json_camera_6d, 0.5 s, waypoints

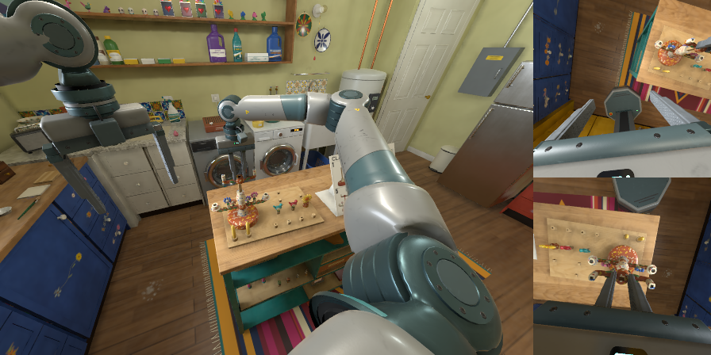R -109 -8 711, 0 81 59, -95 18 -25, 27. L -272 28 382, 0 81 59, 73 -40 55, 128. Camera 677, 0 -81 -59
{"right": {"position": [-0.109, -0.008, 0.711], "rotation": [0.307, 0.562, -0.768, -0.952, 0.185, -0.245], "gripper": 0.027}, "left": {"position": [-0.272, 0.028, 0.382], "rotation": [-0.683, -0.431, 0.590, 0.731, -0.400, 0.554], "gripper": 0.128}}

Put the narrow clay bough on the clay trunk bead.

{"right": {"position": [-0.113, -0.005, 0.717], "rotation": [0.307, 0.568, -0.764, -0.952, 0.181, -0.248], "gripper": 0.017}, "left": {"position": [-0.270, 0.027, 0.381], "rotation": [-0.683, -0.431, 0.590, 0.731, -0.399, 0.554], "gripper": 0.128}}
